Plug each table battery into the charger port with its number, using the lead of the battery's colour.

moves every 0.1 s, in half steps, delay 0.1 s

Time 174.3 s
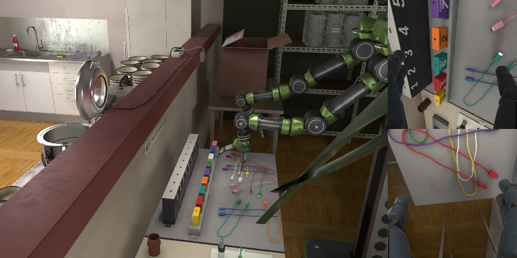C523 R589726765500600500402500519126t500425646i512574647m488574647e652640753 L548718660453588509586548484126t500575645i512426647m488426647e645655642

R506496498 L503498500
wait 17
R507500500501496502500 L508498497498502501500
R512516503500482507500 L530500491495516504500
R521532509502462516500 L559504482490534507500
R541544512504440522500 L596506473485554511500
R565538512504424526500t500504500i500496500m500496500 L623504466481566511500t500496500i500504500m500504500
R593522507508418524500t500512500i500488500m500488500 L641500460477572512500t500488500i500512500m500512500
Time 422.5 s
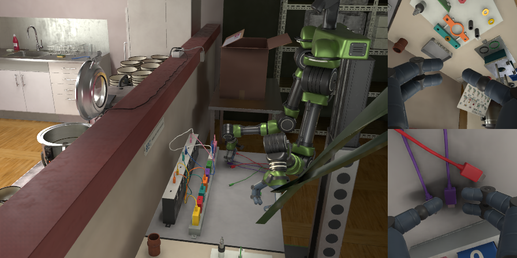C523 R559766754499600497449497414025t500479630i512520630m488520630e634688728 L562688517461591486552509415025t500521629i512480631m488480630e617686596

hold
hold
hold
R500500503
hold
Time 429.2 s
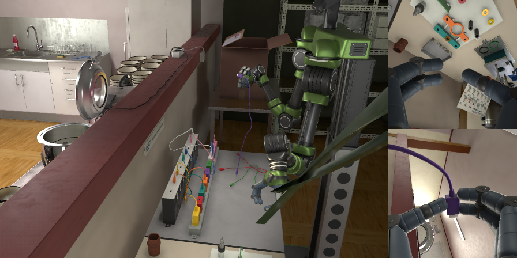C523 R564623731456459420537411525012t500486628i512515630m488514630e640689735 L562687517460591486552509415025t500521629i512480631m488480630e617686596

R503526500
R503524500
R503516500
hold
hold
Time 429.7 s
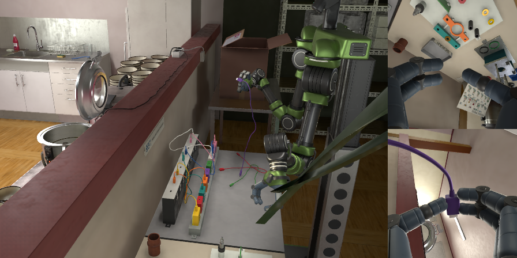C523 R564629730455459420537411525012t500486628i512515630m488514630e643689732 L562687517460591486552509415025t500521629i512480631m488480630e617686596

hold
hold
hold
R504498502
R507498503
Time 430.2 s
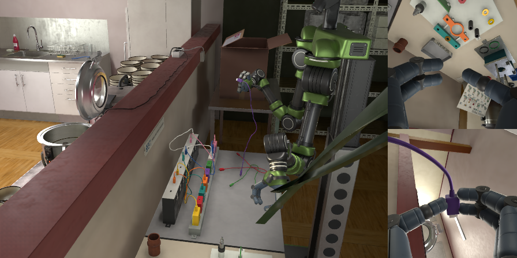C523 R564629730455459420537411525012t500486628i512515630m488514630e643689732 L562687517460591486552509415025t500521629i512480631m488480630e617686596

hold
hold
hold
hold
hold
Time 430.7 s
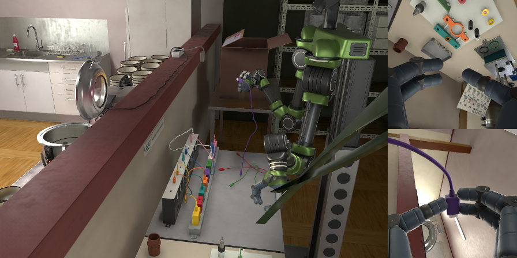C523 R564629731455459420537411525012t500486628i512515630m488514630e643689732 L562687517460591486552509415025t500521629i512480631m488480630e617686596

hold
hold
hold
Rt500512494i500486491
R501500502
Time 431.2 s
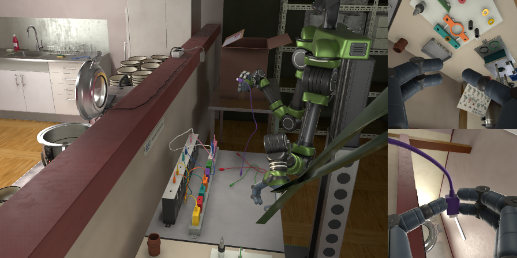C523 R564629730455459420537411525012t500486628i512515630m488514630e643689732 L562687517460591486552509415025t500521629i512480631m488480630e617686596

R486518501491504494500
R464540501479508485500
R438572500464514474500
R418596502454518467500
R405612502449520463500
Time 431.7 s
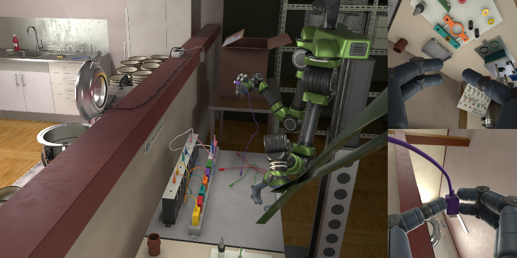C523 R559634731450455426532411532012t500486628i512514630m488514630e646690729 L562687517460591486552509415025t500521629i512480631m488480630e617686596

R399620504446522460500
R399622504446522460500
R399624504445522461500
R400624505445524461500
R402624504445524461500
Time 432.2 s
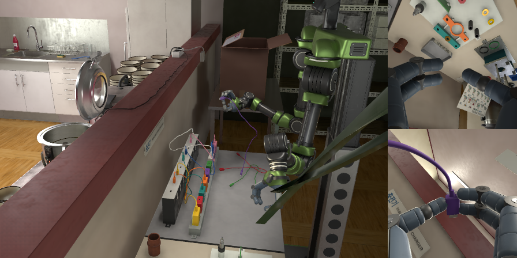C523 R536659732427448456516424564012t500486628i512514630m488514630e653690724 L562687517460591486552509415025t500521629i512480631m488480630e617686596

R402622504445524461500
R404624503445524461500
R405624504445524461500
R405624504445524461500
R405624504446524463500
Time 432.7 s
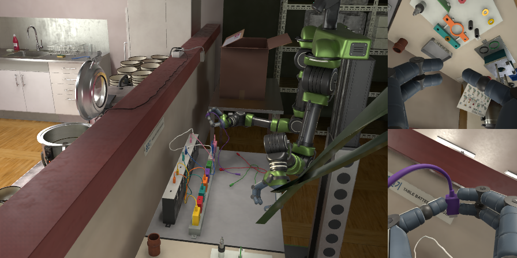C523 R517683733411457485511448584012t500486628i512514630m488514630e649690725 L562687517460591486552509415025t500521629i512480631m488480630e617686596

R405624504446524463500t500515490i500488494
R407626505445526461500
R412626504445526458500
R430618501449524460500
R450604499457522467500
